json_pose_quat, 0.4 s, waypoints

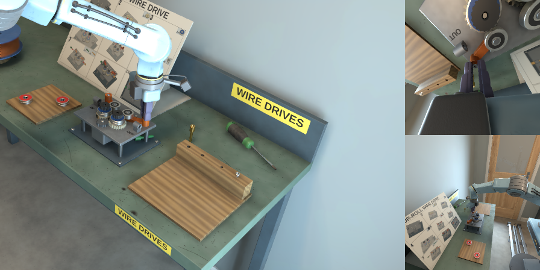R 676 -8 88, -1 0 -100, 39 92 -1, 9. Base. Camera -2 -619 707, 68 44 -59, 62 -77 14
{"arm": {"position": [0.676, -0.008, 0.088], "rotation": [0.002, -0.199, -0.980, 0.002], "gripper": 0.009}, "base": [0.000, 0.000, 0.000]}

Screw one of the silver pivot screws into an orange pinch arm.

{"arm": {"rotation": [0.004, -0.209, -0.978, 0.000], "gripper": 0.000}}
